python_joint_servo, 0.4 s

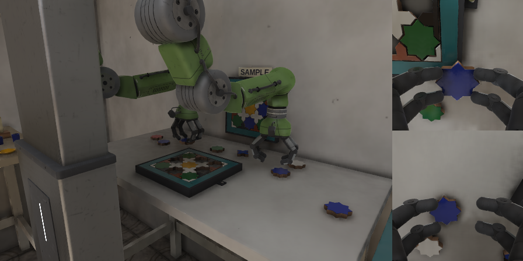R joints 6 -14 32 79 140 120 24, 433 -232 49, 0 0 -100, -34 94 0, 47, tips 18 -31 130, 18 31 130, -18 31 131, -18 -31 131. L joints -14 -24 39 83 41 -120 -35, 391 119 60, 1 0 -100, 0 100 0, 37, tips 18 27 130, 18 -26 130, -18 -26 130, -18 26 130. Torso joints 847. Base. Camera -309 -590 362, 70 66 -25, 68 -73 -1
right.servo_j([0.098, -0.239, 0.555, 1.372, 2.435, 2.087, 0.416])
right.gripper.move(0.047)
right.move_thumb(0.018, -0.031, 0.130)
right.move_index(0.018, 0.031, 0.130)
right.move_middle(-0.018, 0.031, 0.131)
right.move_ring(-0.018, -0.031, 0.131)
left.servo_j([-0.251, -0.416, 0.679, 1.442, 0.709, -2.097, -0.609])
left.gripper.move(0.037)
left.move_thumb(0.018, 0.027, 0.130)
left.move_index(0.018, -0.026, 0.130)
left.move_middle(-0.018, -0.026, 0.130)
left.move_ring(-0.018, 0.026, 0.130)
torso.move(0.847)
base.move(0.000, 0.000, 0.000)

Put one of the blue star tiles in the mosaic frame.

right.servo_j([0.128, -0.135, 0.480, 1.268, 2.496, 1.964, 0.405])
right.move_thumb(0.018, -0.031, 0.131)
right.move_index(0.018, 0.032, 0.130)
right.move_middle(-0.018, 0.032, 0.131)
right.move_ring(-0.018, -0.032, 0.131)
left.servo_j([-0.508, -0.650, 0.722, 1.590, 0.685, -2.042, -0.383])
left.gripper.move(0.023)
left.move_thumb(0.018, 0.017, 0.126)
left.move_index(0.018, -0.011, 0.123)
left.move_middle(-0.018, -0.011, 0.123)
left.move_ring(-0.018, 0.011, 0.123)
